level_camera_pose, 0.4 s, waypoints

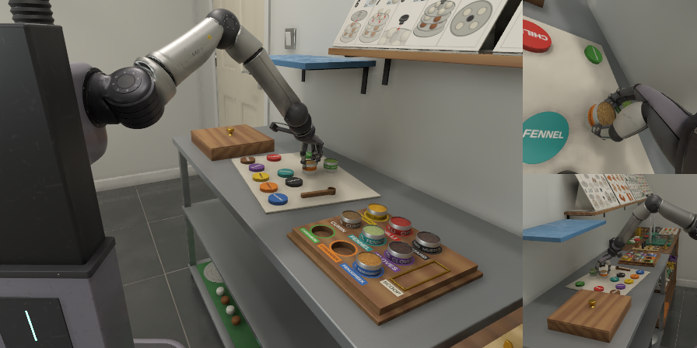R 155 373 1001, 0 100 0, 69 0 72, 39, tips 13 14 104, 20 65 105, 5 66 105, -8 34 52. Base. Camera 416, 0 38 92, 100 0 0
R539593500500600500569500572039t500500500i500500500m500500500r500500500 B500500500

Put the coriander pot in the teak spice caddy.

R539585487500600500570500571024t500512498i499492499m500495499r500500497
